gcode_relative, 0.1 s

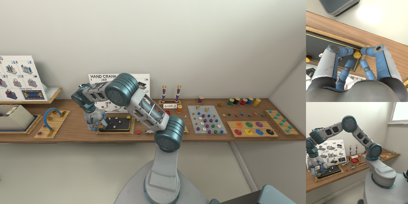R 568 44 71, -1 -5 -100, 94 34 -2, 37, tips 0 -28 157, 28 0 157, 0 28 157, -28 0 157. Base. Head -43 45. Camera -1 108 743, 52 -48 -71, -68 -73 0

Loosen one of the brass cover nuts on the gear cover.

G91 G1 X0.4 Y-0.3 Z-0.1 A-0.2 B-0.6 C-11.1 S37.8
